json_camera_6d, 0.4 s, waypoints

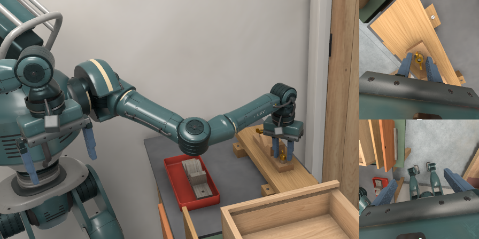R -228 89 853, 11 88 47, -82 35 -46, 110. L 324 111 1354, 11 87 47, -83 -18 52, 33. Base. Camera 882, -11 -88 -47
{"right": {"position": [-0.228, 0.089, 0.853], "rotation": [0.564, 0.336, -0.754, -0.819, 0.348, -0.456], "gripper": 0.110}, "left": {"position": [0.324, 0.111, 1.354], "rotation": [-0.541, 0.454, -0.708, -0.834, -0.178, 0.523], "gripper": 0.033}, "base": [0.000, 0.000, 0.000]}

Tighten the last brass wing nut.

{"right": {"position": [-0.228, 0.089, 0.853], "rotation": [0.563, 0.336, -0.755, -0.819, 0.348, -0.456], "gripper": 0.110}, "left": {"position": [0.321, 0.090, 1.343], "rotation": [-0.542, 0.453, -0.708, -0.833, -0.179, 0.523], "gripper": 0.033}, "base": [0.000, 0.000, 0.000]}
